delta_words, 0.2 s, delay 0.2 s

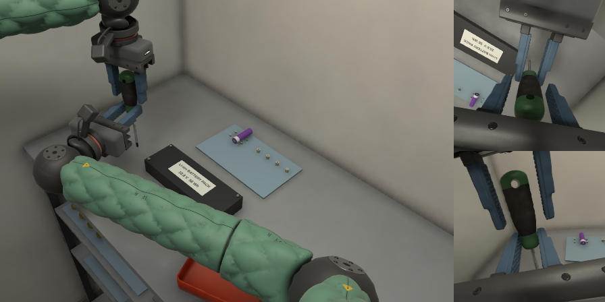R -188 509 694, 44 0 90, 90 0 -44, 25. L -185 471 698, 0 100 0, -90 0 43, 52. Base. Camera 698, 2 67 74, 100 -4 0

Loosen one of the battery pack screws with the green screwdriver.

R right 0 tipaway 0 close 25 L down 1 close 40 B500500500
